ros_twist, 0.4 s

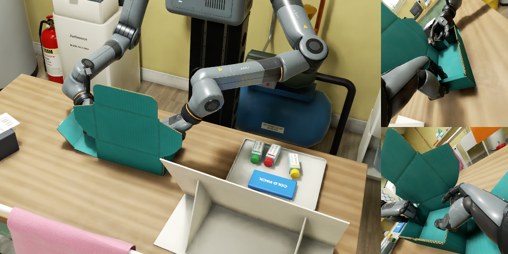R 592 -103 69, -2 97 -26, 100 0 -8, 30, tips 18 15 124, 26 79 125, 6 44 73, -13 41 65. L 584 78 51, 3 2 -100, -38 92 1, 0, tips 13 -34 122, 24 -51 121, 6 -46 62, -14 -43 56. Base. Camera 1552 479 1001, -73 -25 -64, -36 93 3

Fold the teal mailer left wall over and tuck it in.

right_twist: {linear: {x: 0.003, y: -0.044, z: 0.129}, angular: {x: -0.14, y: -0.01, z: -0.04}}
right_gripper: {position: 0.034}
right_thumb: {thumb_x: 0.002, thumb_y: -0.003, thumb_z: 0.000}
right_index: {index_x: 0.001, index_y: 0.004, index_z: 0.000}
right_middle: {middle_x: 0.000, middle_y: 0.001, middle_z: 0.008}
right_ring: {ring_x: 0.000, ring_y: -0.001, ring_z: 0.007}
left_twist: {linear: {x: 0.000, y: 0.000, z: 0.000}, angular: {x: 0.00, y: 0.00, z: 0.00}}
left_gripper: {position: 0.000}
left_thumb: {thumb_x: 0.000, thumb_y: 0.000, thumb_z: 0.000}
left_index: {index_x: 0.000, index_y: 0.000, index_z: 0.000}
left_middle: {middle_x: 0.000, middle_y: 0.000, middle_z: 0.000}
left_ring: {ring_x: 0.000, ring_y: 0.000, ring_z: 0.000}
cmd_vel: {linear: {x: 0.000, y: 0.000}, angular: {z: 0.000}}
